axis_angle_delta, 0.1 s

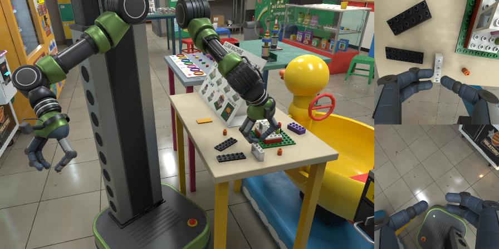R 189 -382 120, 24 -34 -91, -86 -51 -4, 30, tips 0 -24 130, 12 23 131, -12 23 131. L 427 193 65, 0 0 -100, 47 88 0, 12, tips 0 15 129, 12 -14 130, -12 -14 130. Base. Camera 861 -494 542, -67 58 -46, 67 74 -3

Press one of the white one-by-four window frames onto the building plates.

right position: 0.0 0.0 0.0; gripper: 3.0; thumb: 0.0 0.0 0.0; index: 0.0 0.0 0.0; middle: 0.0 0.0 0.0
left position: -0.1 0.1 -0.4; rotation: 0.31 -0.76 0.57 0.1; gripper: 1.2; thumb: 0.0 0.0 -0.1; index: 0.0 0.0 0.0; middle: 0.0 0.0 0.0
base: 0.0 0.0 0.0
